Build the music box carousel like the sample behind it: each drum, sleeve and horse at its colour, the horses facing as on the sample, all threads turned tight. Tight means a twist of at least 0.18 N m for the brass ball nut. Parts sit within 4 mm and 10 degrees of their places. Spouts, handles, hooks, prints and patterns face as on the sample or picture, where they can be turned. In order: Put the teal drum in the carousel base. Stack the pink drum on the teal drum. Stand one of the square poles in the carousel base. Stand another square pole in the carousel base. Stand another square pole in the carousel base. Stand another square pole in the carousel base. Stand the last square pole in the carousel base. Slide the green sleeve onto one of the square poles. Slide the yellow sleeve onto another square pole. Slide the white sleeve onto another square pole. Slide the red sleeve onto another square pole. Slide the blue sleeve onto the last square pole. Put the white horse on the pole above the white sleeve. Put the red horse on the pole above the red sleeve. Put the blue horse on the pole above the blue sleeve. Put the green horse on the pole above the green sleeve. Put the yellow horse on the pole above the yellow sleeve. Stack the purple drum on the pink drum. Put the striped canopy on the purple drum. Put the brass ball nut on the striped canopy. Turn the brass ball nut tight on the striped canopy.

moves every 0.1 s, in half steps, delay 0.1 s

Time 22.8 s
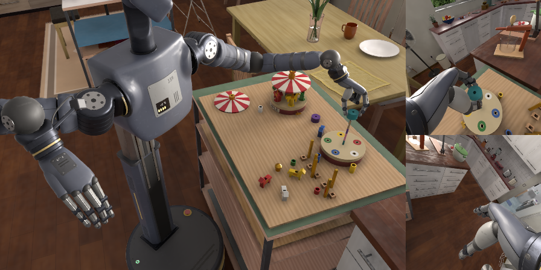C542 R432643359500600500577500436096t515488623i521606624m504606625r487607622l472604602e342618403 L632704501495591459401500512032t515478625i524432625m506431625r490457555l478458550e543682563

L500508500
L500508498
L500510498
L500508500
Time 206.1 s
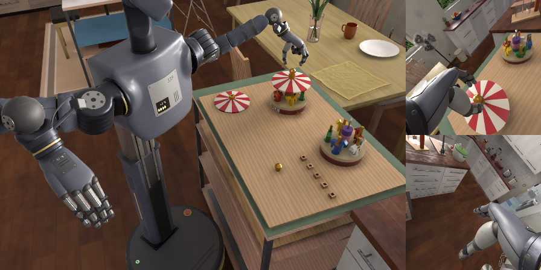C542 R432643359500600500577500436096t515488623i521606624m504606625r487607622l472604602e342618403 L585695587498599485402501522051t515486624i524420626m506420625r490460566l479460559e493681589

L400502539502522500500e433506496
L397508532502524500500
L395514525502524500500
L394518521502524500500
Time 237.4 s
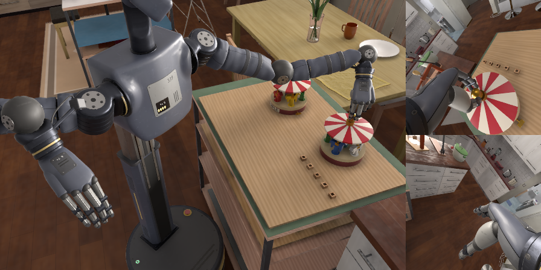C542 R432643359500600500577500436096t515488623i521606624m504606625r487607622l472604602e342618403 L632706501501600500521500598021t517472624i524436625m506436625r490457556l478458551e564671525

L500500498500466500500t500501500i500499500m500499500
L500500498500432502500t500502500i500498500m500498500
L500502498500406502500i500497500m500497500e446588495
L498500500500394500500i500498500
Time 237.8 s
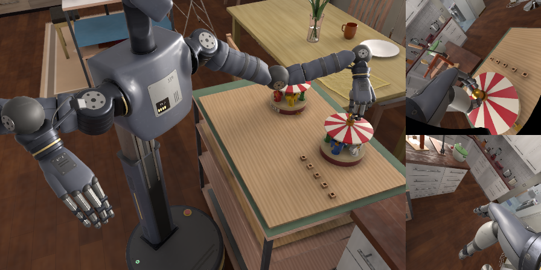C542 R432643359500600500577500436096t515488623i521606624m504606625r487607622l472604602e342618403 L632706501501600500484500599026t516475625i524434625m507434625r490457556l478458551e557685526

L498498500500390500500
L498498500500390502500e450558461
L500500500501390502500
L502502500502390500500r500501502l500501501
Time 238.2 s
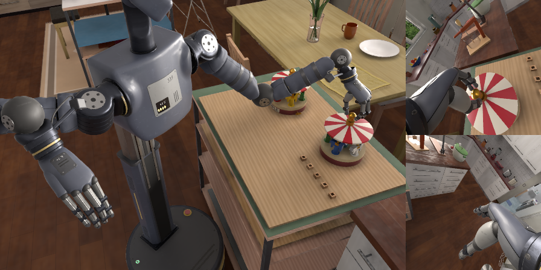C542 R432643359500600500577500436096t515488623i521606624m504606625r487607622l472604602e342618403 L632706501500600500423500564027t516475625i524433625m507433625r490457556l478458551e547696521

L502500499502390500500t499500500i500499500m500499500r500504504l500500503
L502498500502390500500r500501505l500501504
L502498500502390500500r500501503
L500500498502390500500i499500500r500500502l501502504
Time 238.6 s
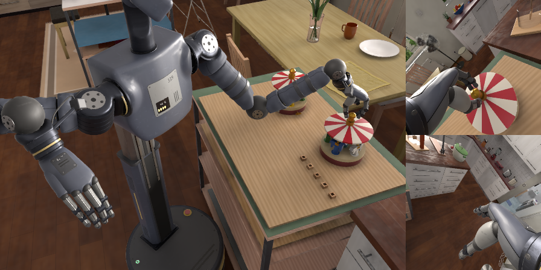C542 R432643359500600500577500436096t515488623i521606624m504606625r487607622l472604602e342618403 L632706501500600499401499487028t516475625i524432625m507432625r490459560l478459554e542701509

L500498498504390501500r500500502
L500498498503388503500r500500502l501501503
L500496498502388500500r500500502
L502496500502390500500r500500502l500500502
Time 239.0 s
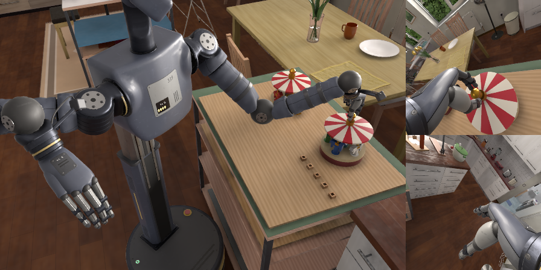C542 R432643359500600500577500436096t515488623i521606624m504606625r487607622l472604602e342618403 L632706501500600499443499418028t516475625i523432625m507432625r490459563l479461558e546693494

L500496500501398502500r500500502l500500501
L500496500502422500500r500500502
L500498500502450500500e531434491
L498498500500476500500
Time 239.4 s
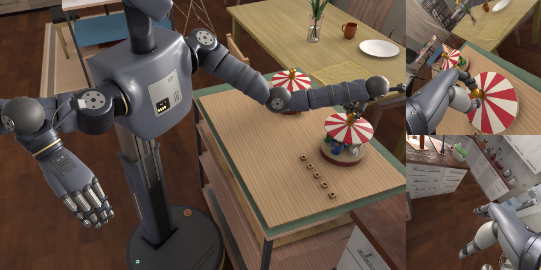C542 R432643359500600500577500436096t515488623i521606624m504606625r487607622l472604602e342618403 L632706501500600500512500401028t516475625i523432625m507432625r490459565l478461560e557674488

hold
hold
hold
L501500502500510500500t499494500i500504500m500505500
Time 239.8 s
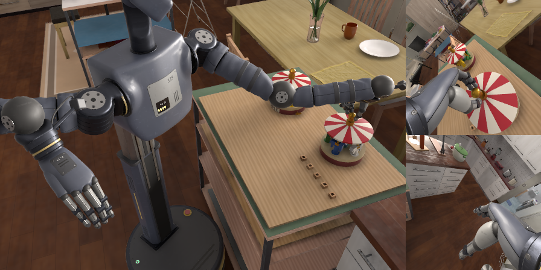C542 R432643359500600500577500436096t515488623i521606624m504606625r487607622l472604602e342618403 L632706501500600500523500403028t516475625i523432625m507432625r490459566l478461560e559670487

L501500502500522500500i500506500
L500502500500540500500t500494498i500502499m500502499r500500499l500500499
L500502500500560500500t501491497i500502499m500503498r500500497l501500497
L500500500500582500500t501487496i499504498m499505497
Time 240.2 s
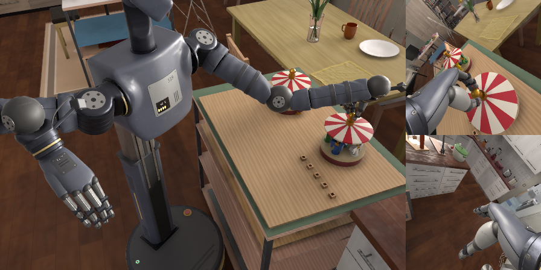C542 R432643359500600500577500436096t515488623i521606624m504606625r487607622l472604602e342618403 L632706501500600499500499400022t515472624i524435625m507434625r490459565l478461559e553679486

L500500500500598500500t500489497r500500497l501499497
L500500500500604500500t500489497i499505499r500500497
L500500502500606500500m500505499l500500498
L501500502500608498500r500500497l500500498e476552572
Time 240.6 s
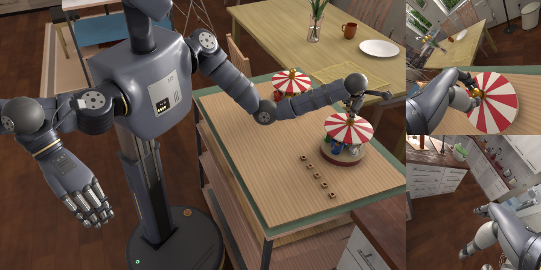C542 R432643359500600500577500436096t515488623i521606624m504606625r487607622l472604602e342618403 L632706500499600500441499419021t516471624i523435625m505435624r490459562l479460556e545692490

L502500500500608498500l500500498
L502500500500608500500e499522578
L501500502500606502500r500499498l500499498
L502500500500606502500
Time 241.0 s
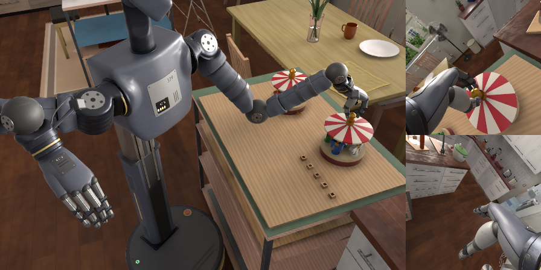C542 R432643359500600500577500436096t515488623i521606624m504606625r487607622l472604602e342618403 L632706501500600501400500498021t516471624i523435625m505435625r490460559l479460553e542701510

L504500501498608500500
L502500500498608500500t499488497r499499499l500499499
L502500500498606501500
L504500501500606502500e556434532
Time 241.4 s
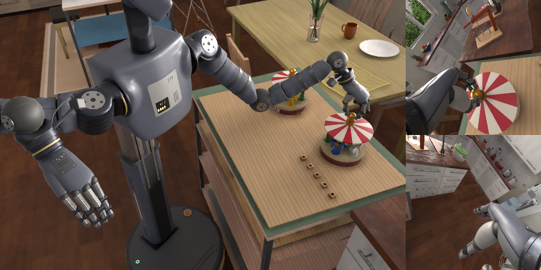C542 R432643359500600500577500436096t515488623i521606624m504606625r487607622l472604602e342618403 L632706501501600501423500564021t516472624i523436625m505436625r490458557l478459552e547697520

L504500501500606502500i500503499m501503499r500499499
L502500499498600501500
L502500499498594501500
L502500499500566502500
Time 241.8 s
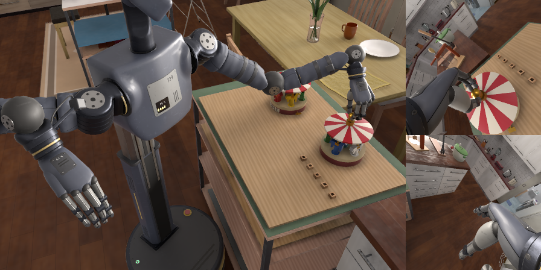C542 R432643359500600500577500436096t515488623i521606624m504606625r487607622l472604602e342618403 L632706501501600501490499600021t516472624i524436625m506436625r490457556l478458551e559681526

L502500499500530502500
L500498498
hold
Lt497488497
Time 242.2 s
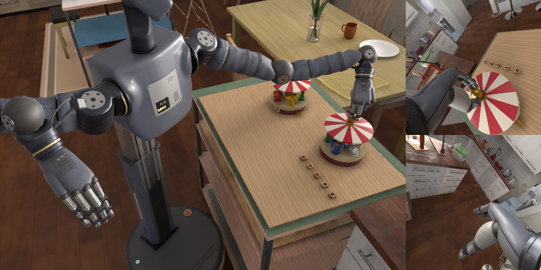C542 R432643359500600500577500436096t515488623i521606624m504606625r487607622l472604602e342618403 L632706501501600500521500598021t516472624i524435625m507436625r490457556l478458551e564671525

L500500498500492502500t499495499i500502500m500502500
L500500498500480502500t500501500i500501500m500501500
L500500498501452502500t500502500i500499500m500499500
L500500498501420502500i500498500m500498500e453582499
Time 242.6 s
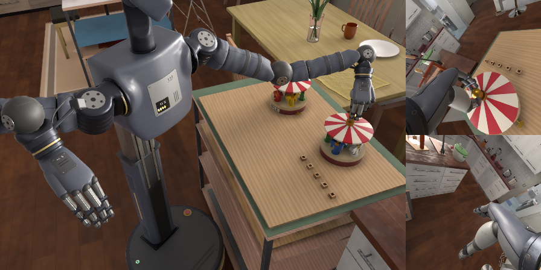C542 R432643359500600500577500436096t515488623i521606624m504606625r487607622l472604602e342618403 L632706501501600499515500599023t516473624i524435625m507435625r490457556l478458551e563673526

L498500500500400502500
L498500501500392500500i500499500
L498500500500390500500e444570468
L499500498500390500500i500501500
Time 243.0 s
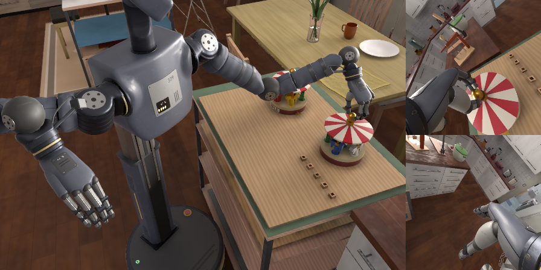C542 R432643359500600500577500436096t515488623i521606624m504606625r487607622l472604602e342618403 L632706501500600500448500586027t515475624i524433625m507434625r490457556l478458551e552691524

L500500498501390502500t501499500
L502500500501390502500
L502500500502388500500
L500500498502388500500
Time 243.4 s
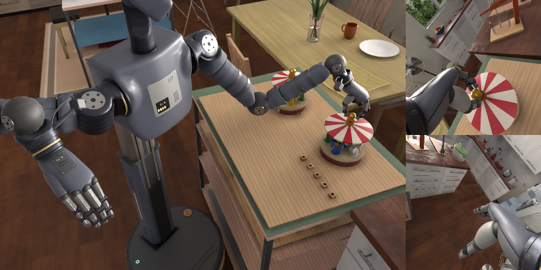C542 R432643359500600500577500436096t515488623i521606624m504606625r487607622l472604602e342618403 L632706501499600500402499520026t516474624i524434625m507434625r490457556l478458551e543700514

L500498498502390500500
L500498498502390500500
L502498499502390500500
L502498500504388501500
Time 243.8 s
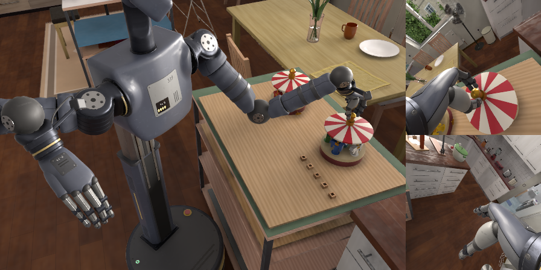C542 R432643359500600500577500436096t515488623i521606624m504606625r487607622l472604602e342618403 L632706501500600499419499441025t516474624i524434625m507433625r490457556l478458551e543698499

L500498500503388503500
L500498498502390500500
L500496500502406500500m500499500r500500501
L500496500502434500500
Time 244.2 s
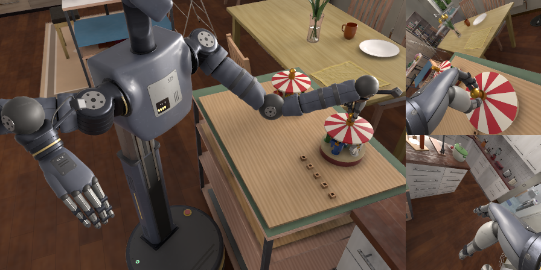C542 R432643359500600500577500436096t515488623i521606624m504606625r487607622l472604602e342618403 L632706501500600499498499400026t516474624i524434625m507433625r490457556l478458551e556676488

L500496500500462500500e525446492
L498498500500484500500
Lt499501500i500499500r500500502l500501501
hold
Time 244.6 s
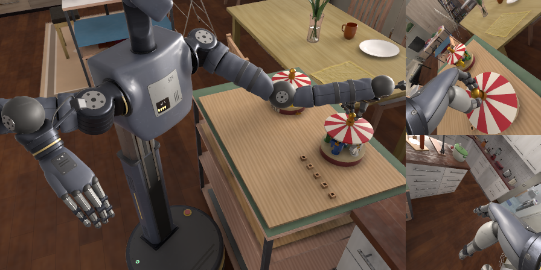C542 R432643359500600500577500436096t515488623i521606624m504606625r487607622l472604602e342618403 L632706501500600500523500403026t516474624i524434625m507432625r490457557l478458551e559669487

Ll500500501
L500500500500506500500t499495500i500504500m500505500r500502508l501502508
L500500500500514500500t499492500
L500500500500530500500t500495500i499505500m500501500
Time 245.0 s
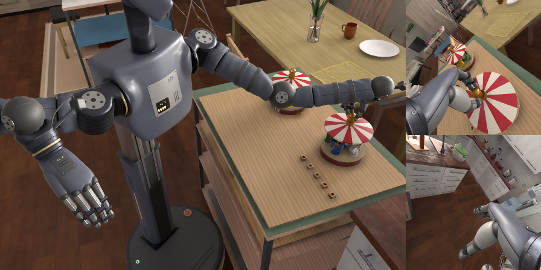C542 R432643359500600500577500436096t515488623i521606624m504606625r487607622l472604602e342618403 L632706501500600500520500402023t515472625i524434625m507434626r490459563l478461557e558671486

L500502500500550500500t500497499i499501500m500502499r500500501l500500501
L500502500500570500500t500492498i499503499m499505498r500500498l500499498
L500502500500590500500t500487496i499506498m499507497r500500497l501500497
L500500500500604500500r500500497l501499497
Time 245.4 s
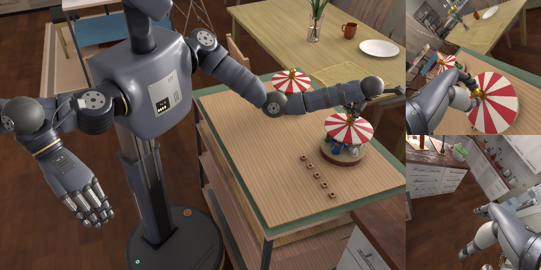C542 R432643359500600500577500436096t515488623i521606624m504606625r487607622l472604602e342618403 L632706501500600500477500403021t516471625i524435626m506435625r490459565l478461558e549686487

L500500500500608500500t500489497r500500497l501499497
L501500502500606500500t500489497r500500497e471558565
L501500502500606500500r500500497l500500498e484546582
L502500500500608500500i499504499r500500497l500500498
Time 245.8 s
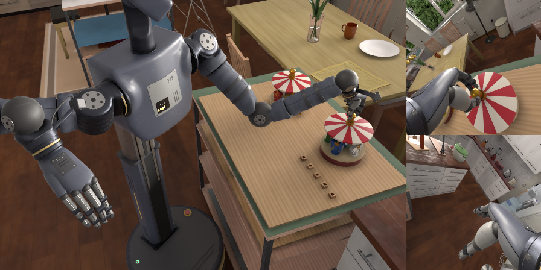C542 R432643359500600500577500436096t515488623i521606624m504606625r487607622l472604602e342618403 L632706501499600500414500449020t516471624i524436625m506435625r490459561l479460555e542699500

L501500502500608500500t500488496i499505498l500500498
L502500500500606500500r500499497l500499498
L502500500498606500500l500499498
L502500500498608501500t499487497i500504499m501505499
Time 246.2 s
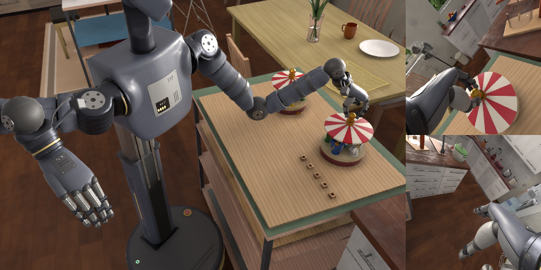C542 R432643359500600500577500436096t515488623i521606624m504606625r487607622l472604602e342618403 L632706501500600502404500528021t516472624i523437625m506436625r490459558l479459552e544700514

L502500500498608501500r500499499l500499499
L502500500498606501500
L502500500498606501500
L504500501500604502500r499499499e560416515
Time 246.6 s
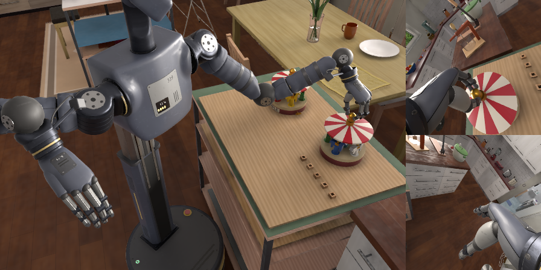C542 R432643359500600500577500436096t515488623i521606624m504606625r487607622l472604602e342618403 L632706501501600501454499589021t516472624i524437625m507436625r490458556l478458551e554688525

L504500499500596502500
L502500499498582501500
L502500499498548501500
L502498499500516502500
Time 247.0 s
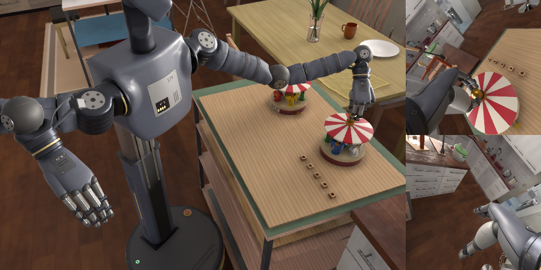C542 R432643359500600500577500436096t515488623i521606624m504606625r487607622l472604602e342618403 L632706501501600500518500598021t517472625i524436625m507436625r490457556l478458551e564672525

Lt497487496
hold
L500500498500500500500
hold
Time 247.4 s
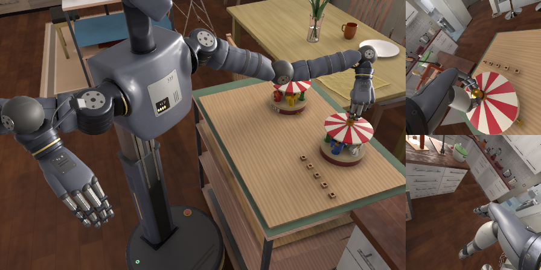C542 R432643359500600500577500436096t515488623i521606624m504606625r487607622l472604602e342618403 L632706501501600500521500598021t517471624i524436625m507436625r490457556l478458551e564672525

hold
L502500499
L502500499500498502500t497490497i499503499m500504498
L502500499500488502500t499496499i500501499m500502499
L502500499501474502500t500501500i500499500m500499500
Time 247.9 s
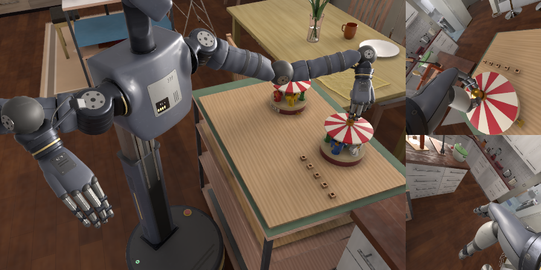C542 R432643359500600500577500436096t515488623i521606624m504606625r487607622l472604602e342618403 L632706501501600500518500598021t516472624i524436625m507435625r490457556l478458551e564673525

L501500496501442502500t500502500i500498500m500498500
L500500498500412502500t500502500i500497500m500497500
L498500500500396502500i500498500
L498498500500392500500e442578475
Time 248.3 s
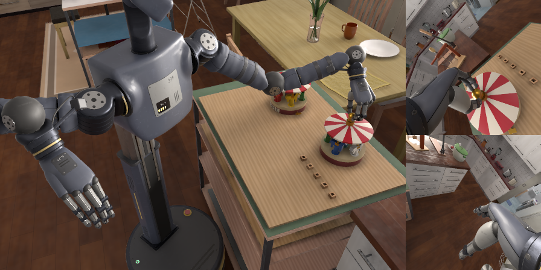C542 R432643359500600500577500436096t515488623i521606624m504606625r487607622l472604602e342618403 L633706501500600500471500596028t516475625i524433625m507433625r490457556l478458551e558684526

L498498500500390500500
L500500500500388500500
L502500500500390500500e463536443
L502500500502390500500m500499500r500501504l500502503
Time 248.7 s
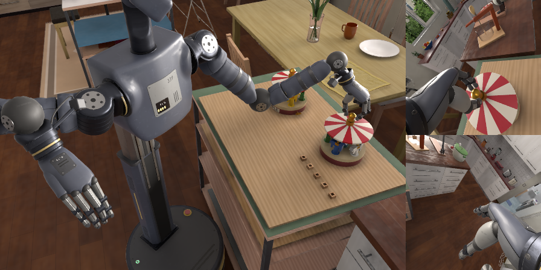C542 R432643359500600500577500436096t515488623i521606624m504606625r487607622l472604602e342618403 L632706501500600500410500543028t516475625i524433625m507432625r490457556l478458551e546698519

L500500498501388502500t499500500l500501503
L500498498502388500500l500501502
L500498498502390500500r500500502l501502503
L500498498502390500500i499499501r500500502l501502503
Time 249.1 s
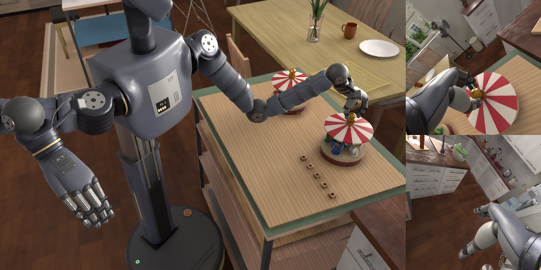C542 R432643359500600500577500436096t515488623i521606624m504606625r487607622l472604602e342618403 L632706501500600499407500463028t515475625i524433625m507431625r490458560l478460554e542701505

L502498500501390502500t500499500l501501503
L502498500501388502500r500500502
L500498498502388500500r500500502l501500502
L500498498502392500500r500500502
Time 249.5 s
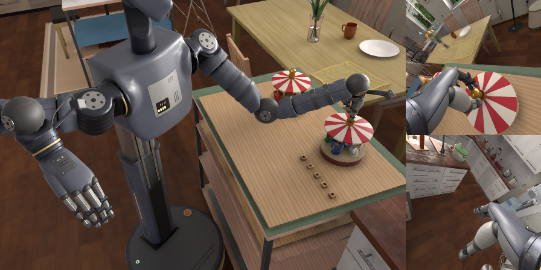C542 R432643359500600500577500436096t515488623i521606624m504606625r487607622l472604602e342618403 L632707501500600499475499403028t515475625i523432626m507431625r490459563l479461557e550685489

L500496500502414500500r500500502l500500502
L498496501502442500500
L498498501501470502500r500501501
L500498500500490502500r500501501
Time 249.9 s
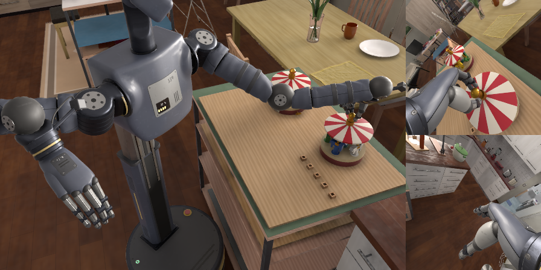C542 R432643359500600500577500436096t515488623i521606624m504606625r487607622l472604602e342618403 L632706501500600500521500402028t515474625i523432626m507431625r490459565l479461559e558672487

hold
hold
L500500500500510498500t500495500i500506500m499507500
L500500502500522498500m499511500
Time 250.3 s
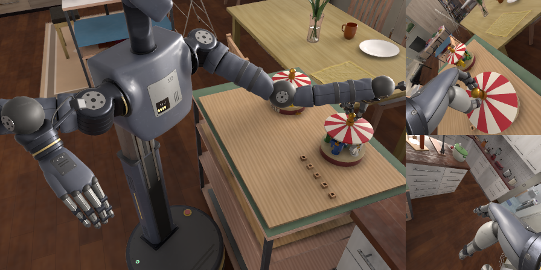C542 R432643359500600500577500436096t515488623i521606624m504606625r487607622l472604602e342618403 L632706501500600500520500402025t515473625i523433626m507433626r490459565l478461559e559671487

L500500500500540500500t500495500i500507500m500503500
L500500498500560500500t500496499i500502499m500501499
L500502498500582500500t500490497i500504498m500503497r500500499l501499499
L500502498500598500500t500486496i499506498m500506497r500500497l501500497
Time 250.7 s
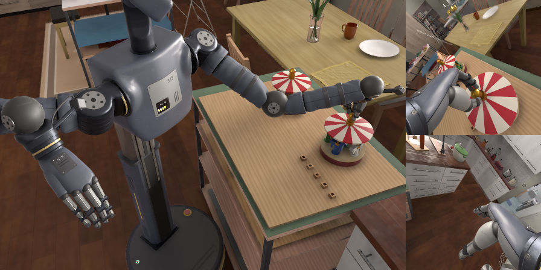C542 R432643359500600500577500436096t515488623i521606624m504606625r487607622l472604602e342618403 L632706501500600500476500403021t516472625i524436626m506435626r490459565l479461559e551685488

L500500500500606500500t500489497l501500497
L500500502500606500500t500488497r500500497
L500500502500606500500i499506498m500507497r500500497l501500497e473548559
L501500502500608500500
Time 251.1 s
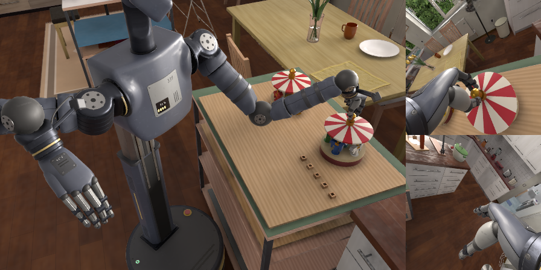C542 R432643359500600500577500436096t515488623i521606624m504606625r487607622l472604602e342618403 L632706501500600500419500441020t516471624i524436626m506435625r490460562l479461556e544696495

L502500500500608500500t500487496r500500497l500500498
L501500502500606500500t500487496m500506498r500499497l500500498
L501500502498606500500
L502500500498608500500
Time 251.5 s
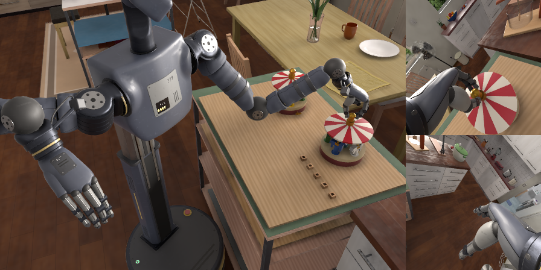C542 R432643359500600500577500436096t515488623i521606624m504606625r487607622l472604602e342618403 L632706501500600501402500518020t516472624i524437625m506435625r490459558l479461553e542701509

L502500500500608502500r500499498l500499499
L504500501500606502500
L504500501498606501500
L504500501498606501500i499504499m500504499r499499499l500499499
